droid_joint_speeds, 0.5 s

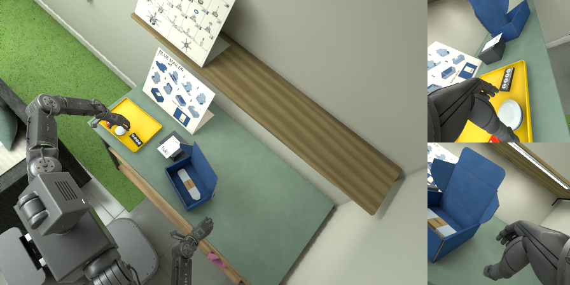R joints 3 61 -43 123 -10 -41 81, 446 -221 137, 33 19 -93, 94 1 34, 52, tips 12 7 105, 18 71 105, 3 71 105, -10 72 102, -23 74 92. L joints 68 71 -121 70 -8 28 74, 428 466 50, 0 1 -100, -74 67 0, 81, tips 13 9 104, 18 -88 105, 3 -88 105, -11 -88 102, -24 -87 86. Torso joints 852. Base. Camera 213 -323 1505, 36 25 -90, 76 -64 12

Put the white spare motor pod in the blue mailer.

[0.00, 0.00, 0.00, 0.00, 0.00, 0.00, 0.00, 0.36, 0.000, 0.000, 0.000, 0.000, 0.000, 0.000, 0.000, 0.000, 0.000, 0.000, 0.000, 0.000, 0.000, 0.000, 0.000, -0.29, -0.15, 0.17, -0.23, 0.21, 0.04, -0.22, 0.29, 0.000, -0.029, 0.002, 0.000, 0.025, 0.002, 0.000, 0.028, 0.000, 0.000, 0.032, 0.000, 0.001, 0.016, 0.008, 0.000, 0.000, 0.000, 0.000]
